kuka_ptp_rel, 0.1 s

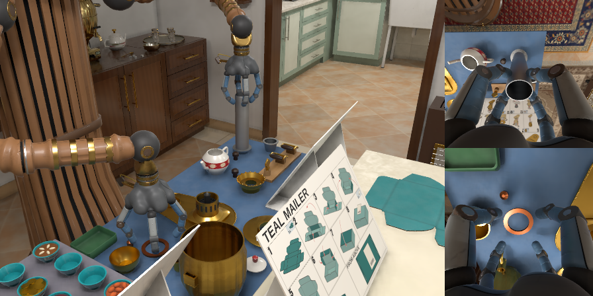R joints 55 60 -107 105 56 -84 12, 589 -210 750, 0 0 -100, 72 70 0, 100, tips 0 -60 179, 59 0 178, 0 60 179, -59 0 179. L joints 85 91 -108 126 79 -75 -3, 480 450 932, 0 0 -100, -70 71 0, 50, tips 0 35 179, 34 0 179, 0 -34 179, -36 0 179. Torso joints 356. Base. Camera 1297 -897 1504, -50 74 -45, 83 55 -2

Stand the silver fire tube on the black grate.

R: GRIP(100.1)
L: PTP_REL {A1 0.39, A2 0.67, A3 1.21, A4 0.48, A5 1.18, A6 -0.60, A7 -0.18}
L: GRIP(35.2)
